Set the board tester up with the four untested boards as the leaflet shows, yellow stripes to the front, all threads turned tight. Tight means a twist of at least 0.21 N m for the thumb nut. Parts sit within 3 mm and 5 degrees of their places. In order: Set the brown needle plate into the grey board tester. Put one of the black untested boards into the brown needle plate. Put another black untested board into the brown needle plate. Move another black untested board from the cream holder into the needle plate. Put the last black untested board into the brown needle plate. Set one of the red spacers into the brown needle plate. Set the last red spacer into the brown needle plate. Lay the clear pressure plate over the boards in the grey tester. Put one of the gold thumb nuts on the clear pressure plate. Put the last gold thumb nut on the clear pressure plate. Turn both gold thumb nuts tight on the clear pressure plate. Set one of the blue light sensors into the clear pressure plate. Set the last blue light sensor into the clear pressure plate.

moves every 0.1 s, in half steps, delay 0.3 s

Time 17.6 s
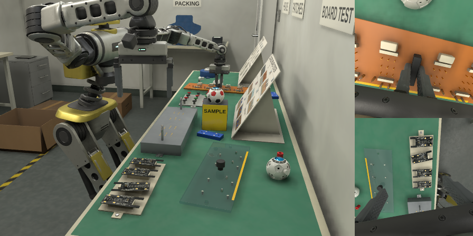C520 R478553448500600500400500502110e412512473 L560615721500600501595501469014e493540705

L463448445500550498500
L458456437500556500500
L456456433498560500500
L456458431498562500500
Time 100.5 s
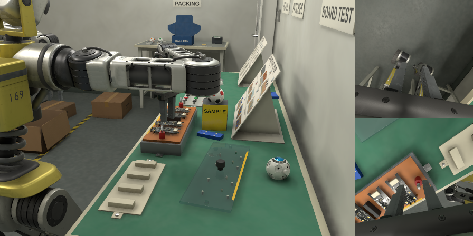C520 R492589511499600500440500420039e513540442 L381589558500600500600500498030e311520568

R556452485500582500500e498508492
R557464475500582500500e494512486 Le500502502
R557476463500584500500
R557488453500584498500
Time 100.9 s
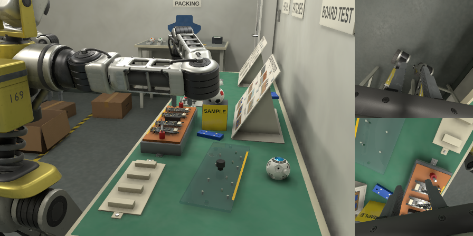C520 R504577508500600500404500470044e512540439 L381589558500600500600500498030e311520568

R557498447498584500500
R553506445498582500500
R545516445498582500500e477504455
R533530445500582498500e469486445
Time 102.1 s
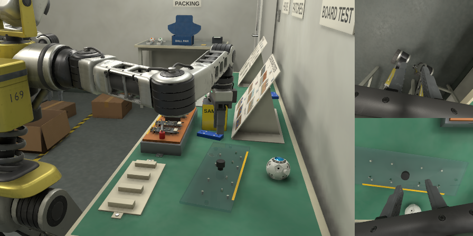C520 R530590474499600500510500600044e495542411 L381589558500600500600500498030e311520568

hold
hold
hold
hold
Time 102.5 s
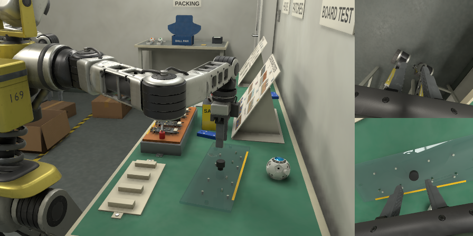C520 R531595470500600500533500595044e492542409 L381589558500600500600500498030e311521568

R500530500
R500560500
R500568498
R500564498e502506502
R500552500e504508504
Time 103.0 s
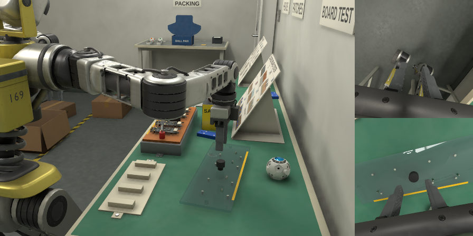C520 R530599470500600500532500595044e492542409 L381589558500600500600500498030e311521568

R500536500e504504504
R500518500
hold
hold
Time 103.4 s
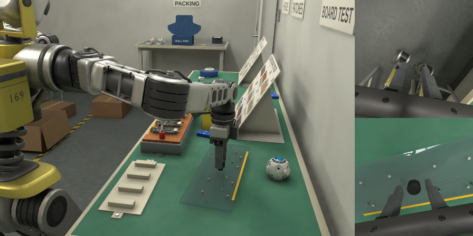C520 R531613470500600500532500595044e493543410 L382589558500600500600500498030e311520568

R500498500500500500475
hold
R500500500
hold
hold
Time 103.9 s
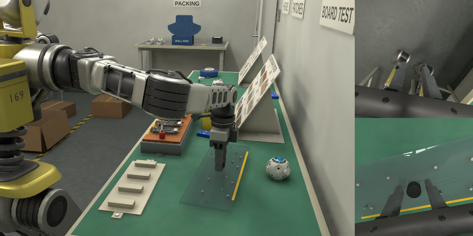C520 R531613470500600500532500595033e493543410 L381589558500600500600500498030e311521568

R500500500500500500493
R500500500500500500504
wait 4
R500480504500494500500
R502458510500486500500
R501438520500474500500
R497428530500462500500e514502514
R491432538500452500500
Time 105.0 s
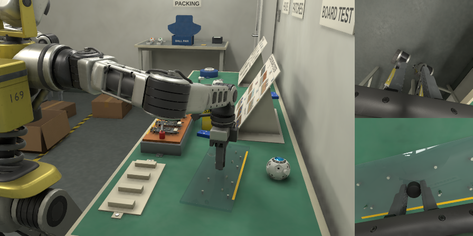C520 R531612470500600500530500595025e493543410 L382589558500600500600500498030e311521568

R485442542502444500500
R479450541502440500500
R475454541500438500500
R471458539500438500500e521502527
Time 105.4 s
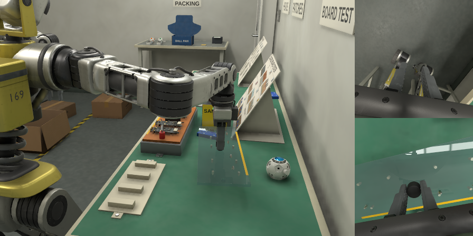C520 R530598476500600500503500600025e496542413 L382589558500600500600500498030e311520568

R469464539500440500500e519508525
R467472539500440500500
R463478537500440502500
R461484535502440502500
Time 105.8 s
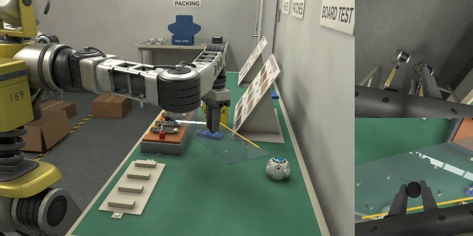C520 R524588485500600500456500590025e500542418 L382589558500600500600500498030e311520568

R461486535502440500500
R461486537500440500500
R461486535500440500500
R463486533500446500500
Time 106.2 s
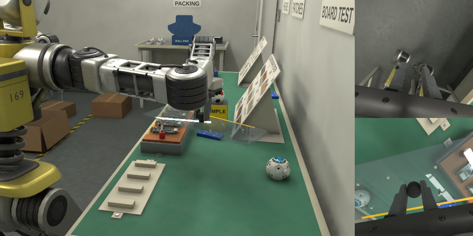C520 R517584493500600500419500559025e504541423 L382589558500600500600500498030e311520568

R465486531500450500500
R461488537500446500500
R453490545502442500500
R443492555502440500500
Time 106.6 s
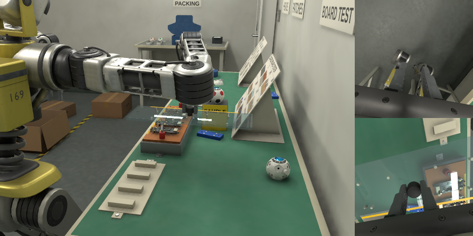C520 R508581501500600500402500517025e508540430 L382589558500600500600500498030e311520568

R436494560500440500500
R434496564500440500500
R432498566500440502500
R434498566500440502500e508488596
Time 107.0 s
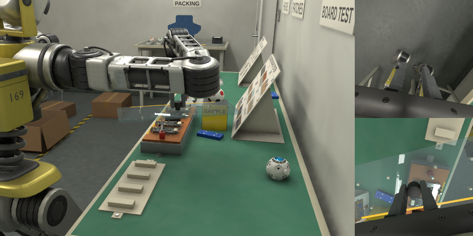C520 R496579512500600500406500467025e514538446 L382589558500600500600500498030e311520568

R444498569500442500500e502486596
R470502569502446500500e496492580
R500510570502452500500e494498560
R536516571502458500500e493500546
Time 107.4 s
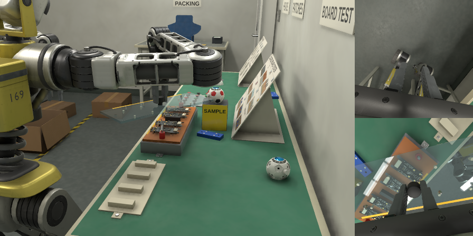C520 R483580525499600499427499432025e516537463 L382589558500600500600500498030e311520568

R560520572500464500500
R568522564500470500500
R565526554502476500500
R547524539502484498500
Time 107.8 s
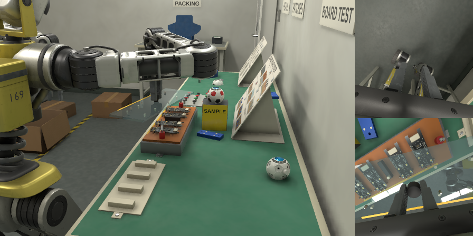C520 R482582541500600500459500409025e515536477 L381589558500600500600500498030e311520568

R529518523500490498500
R514510510
hold
R502496498
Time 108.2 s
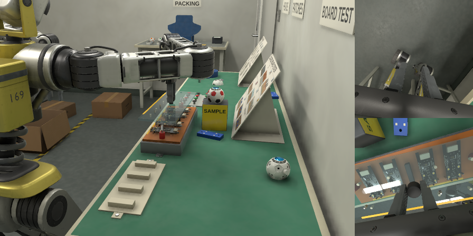C520 R494588553500600500478500402025e513538484 L382589558500600500600500498030e311520568

hold
hold
hold
R500494498
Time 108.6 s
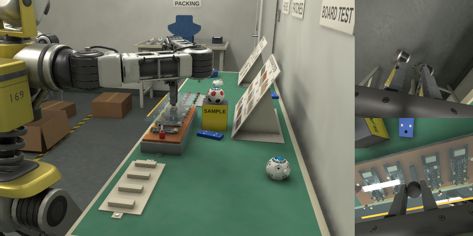C520 R496590554500600500480500402025e513539485 L382589558500600500600500498030e311520568

R500494498500498500500
hold
hold
R494504500
R490510502
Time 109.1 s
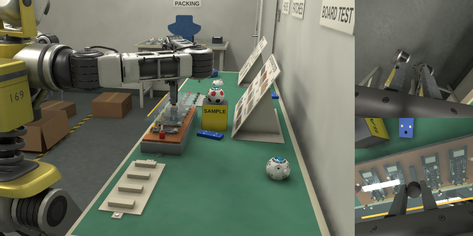C520 R496589554500600500480500402025e513539484 L382589558500600500600500498030e311520568

hold
R498500500
hold
hold
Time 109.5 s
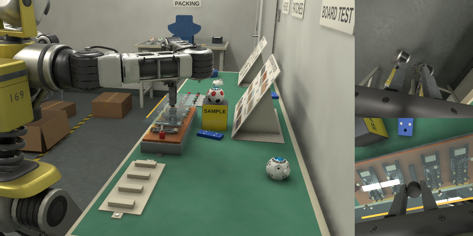C520 R495591554500600500481500402025e513539485 L382589558500600500600500498030e311520568

hold
R500500500
R500504500
R500506500
R500508498
R500508498
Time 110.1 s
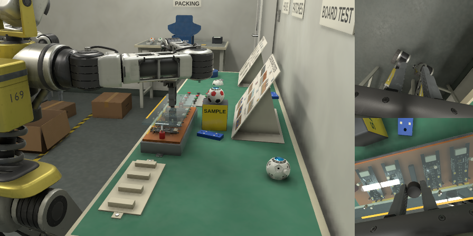C520 R495592554500600500480500402025e513540485 L382589558500600500600500498030e311520568

R500508500
R498506500500502500500
R498506500
R500508498
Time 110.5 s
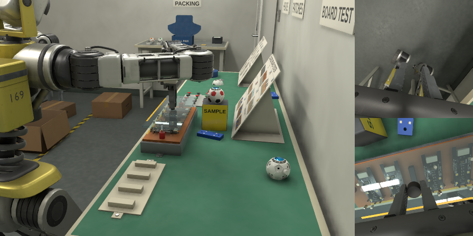C520 R495594554500600500480500402025e513541485 L382589558500600500600500498030e311520568

R500508498
R500506498
R500508500
R500514500
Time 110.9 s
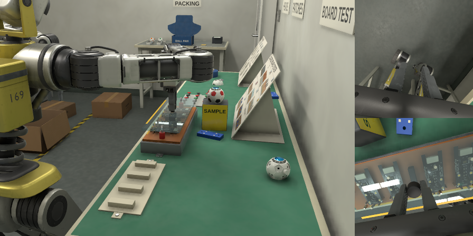C520 R495596554500600500480500402025e513541484 L382589558500600500600500498030e311520568

R500498500
hold
hold
hold
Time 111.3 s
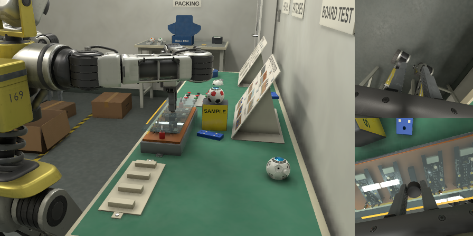C520 R495596554500600500480500402025e513541485 L381589558500600500600500498030e311520568

hold
hold
R502496500
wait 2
R500496502
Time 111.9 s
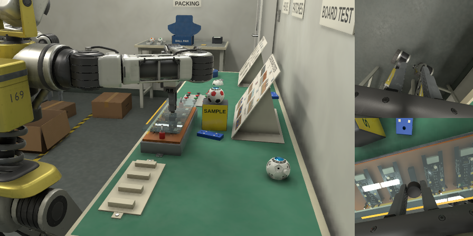C520 R495597554500600500480500402025e513542485 L382589558500600500600500498030e311520568

R498496502
hold
R496498500
R496498498
hold
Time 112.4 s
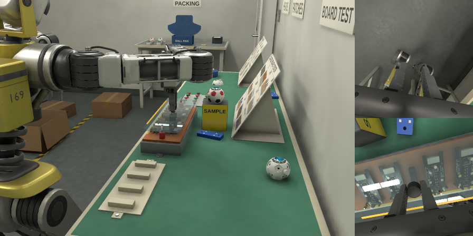C520 R495597555500600500480500402025e513542485 L382589558500600500600500498030e311520568

R498496496
R500496496
R502496496
R504496498
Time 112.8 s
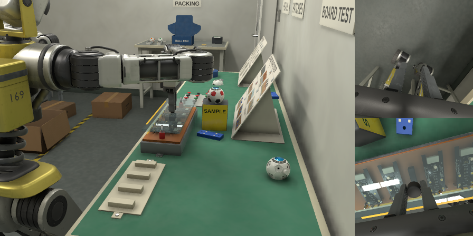C520 R495597554500600500480500402025e513542485 L382589558500600500600500498030e311520568

hold
R500502500
R498506500
R498506500
R498504500
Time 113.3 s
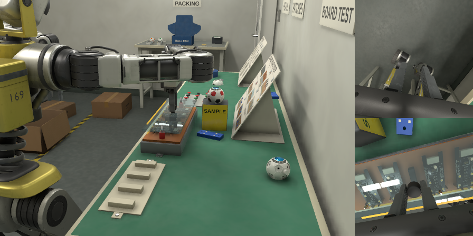C520 R495597554500600500480500402025e513542484 L382589558500600500600500498030e311520568

hold
hold
R500504500500500500512
hold
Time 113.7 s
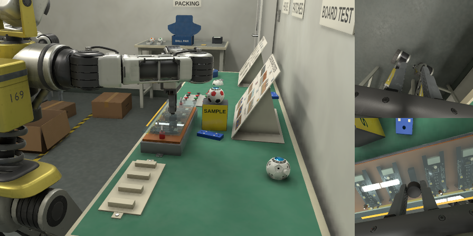C520 R495598555500600500480500402025e513542485 L381589558500600500600500498030e311520568

hold
hold
hold
hold
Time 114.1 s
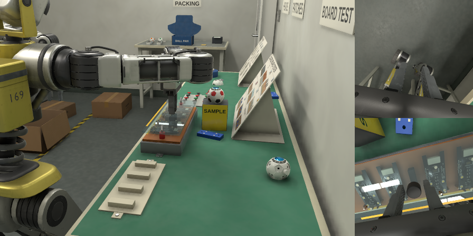C520 R495599555500600500480500402037e513542485 L381589558500600500600500498030e311520568

hold
R500480498
R502458494
R509452476500502500500
R515458456500506500503
R522474439500508500500
R528492423500508500503
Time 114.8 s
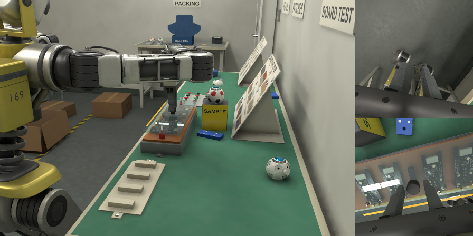C520 R495595554500600500480500402037e513541484 L381589558500600500600500498030e311520568

R535504403500510500500
R539510387498514502500
R541512383498514502500
R541510383498514500500
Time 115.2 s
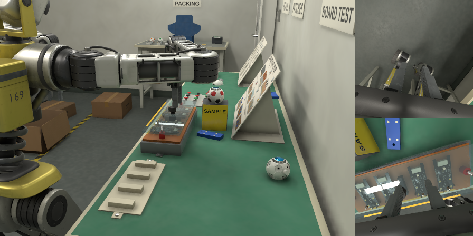C520 R500589541500600501475501403043e516540470 L381589558500600500600500498030e311521568

R541510381498514500500
R543512381500514500503
R543512383500514500500e445502391
R541512383498514500500e440506404
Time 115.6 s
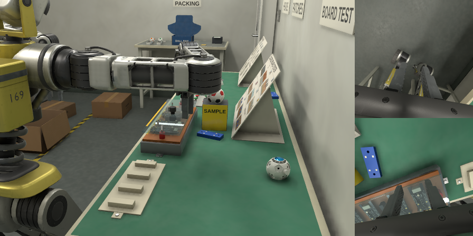C520 R510591512500600500463500407043e511539437 L381589558500600500600500498030e311521568

R537510393498512500500e440502420
R535510399500512500500e440496432
R539510395500512500500e440500440
R541510387498514500500e437502444
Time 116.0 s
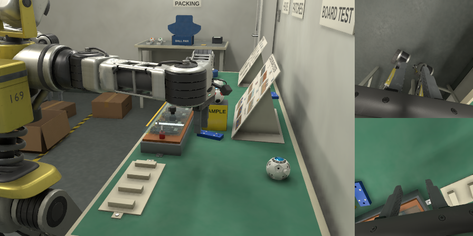C520 R518594489500600500455500411046e501540419 L381589558500600500600500498030e311521568

R541510383498514500500e441500454
R541512381500514500500e445496463
R543512381500514500500e455500471
R543510383498514500500e465504479
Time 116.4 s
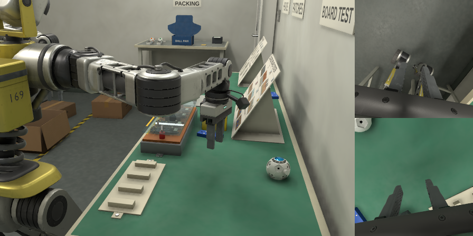C520 R527596466500600501446500416046e488540405 L381589558500600500600500498030e311521568

R541510383498512500500e474504485
R541512383498512498500e482506494
R543512383498514498500
R543510385500514500500
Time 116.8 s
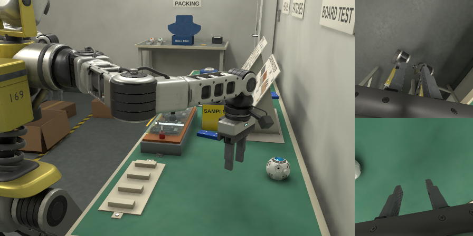C520 R537598439499600501437500422046e478540398 L381589558500600500600500498030e311520568

R539510393500512500500
R534512405498512498500
R530518419498510498500e524514513
R526526433498508500500e530520517 Le500500500
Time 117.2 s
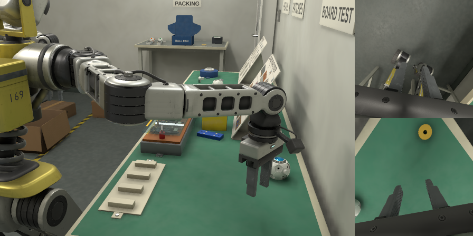C520 R547601410499600501429500430046e477541398 L381589558500600500600500498030e311520568

R519528456
R513528480
R504518494
R502504500500502498500
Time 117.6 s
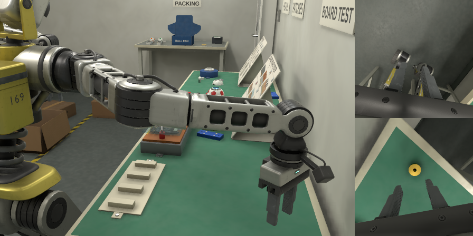C520 R552605394499600501424500434046e481544401 L381589558500600500600500498030e311521568

hold
R502500500500500500500
hold
R500500502
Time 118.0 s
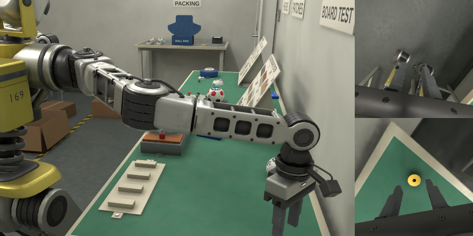C520 R554609391500600500424500435046e483545402 L381589558500600500600500498030e311520568

hold
R498504500
R498530500
R496554500
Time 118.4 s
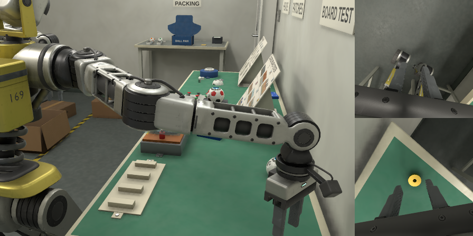C520 R554609392500600500424500435046e483545402 L381589558500600500600500498030e311520568

R496550500
R498530500
R500514500
hold
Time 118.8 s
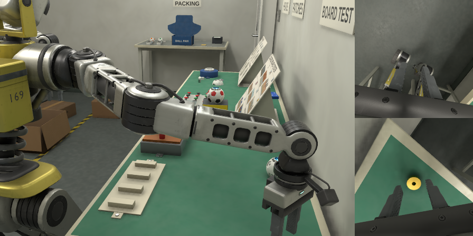C520 R553615392500600500424500435046e483548402 L381589558500600500600500498030e311520568

hold
R500498500500500500474
hold
hold
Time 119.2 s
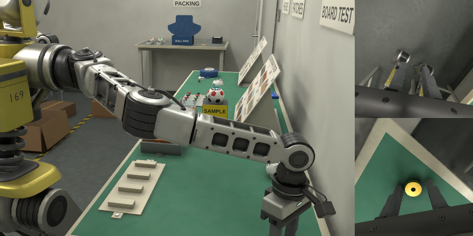C520 R553620392500600500424500435046e484550403 L381589558500600500600500498030e311520568

hold
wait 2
R498478506
R496454514
R491440526e482474486
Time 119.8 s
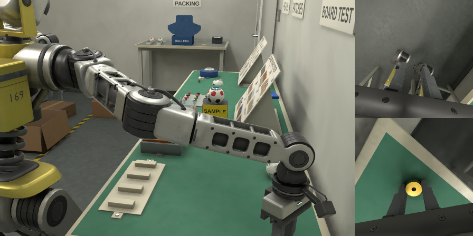C520 R553619392500600500424500435029e484550403 L381589558500600500600500498030e311520568

R489432538e478474485
R483418554e476466485 Le500496500
R480410568e478460487 Le502498500
R478414569e484466492
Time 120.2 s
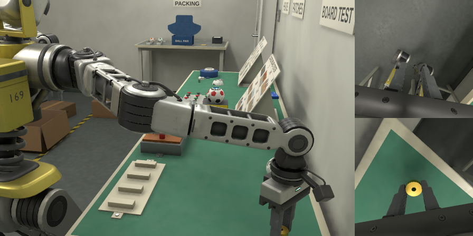C520 R552611395500600500424500435029e481546401 L381589558500600500600500498030e311521568

R480418568
R480414570
R478410573
R480416568
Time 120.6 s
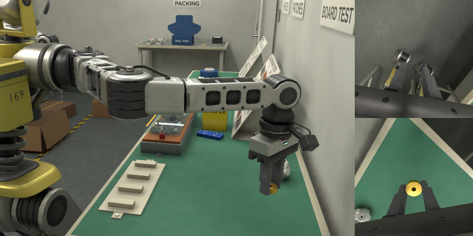C520 R548592408500600500424500435029e476538398 L381589558500600500600500498030e311520568

R482426560e512480510
R485438552
R487448542e508474510
R493470524e502476506
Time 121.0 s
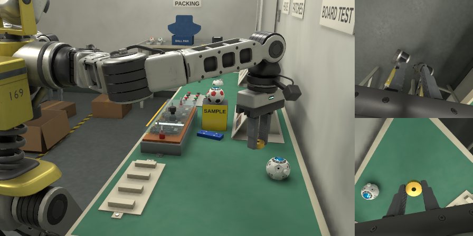C520 R543573423500600500424500435029e477530399 L381589558500600500600500498030e311520568

hold
hold
hold
hold
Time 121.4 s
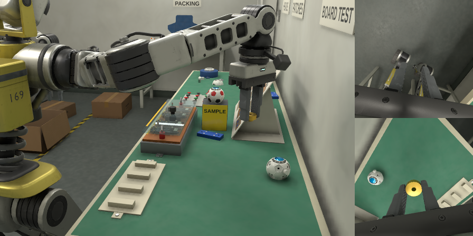C520 R540562432500600500424500435029e478525401 L381589558500600500600500498030e311520568

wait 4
B501500500
B506500501
B512500502
B519500504
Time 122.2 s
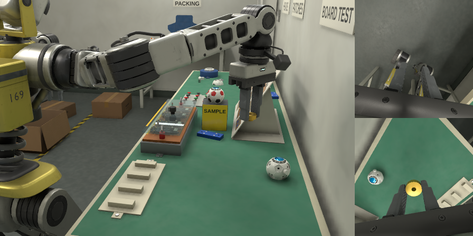C520 R541562432500600500424500435029e478525401 L381589558500600500600500498030e311520568

B525500505
B531500506
B536500507
B542500508
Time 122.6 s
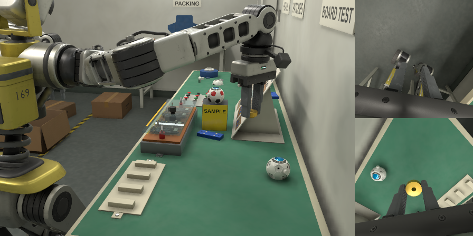C520 R543562439500600500424500434029e480525406 L383589564500600500600500499030e312520572

B547501509
B551501509
B555501510
B559500511
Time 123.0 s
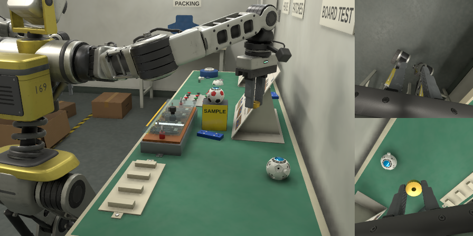C520 R549562459500600500426500433029e487525423 L386589580500600500600500502030e315520585

B563500512
B566501513
B568501513
B569501513
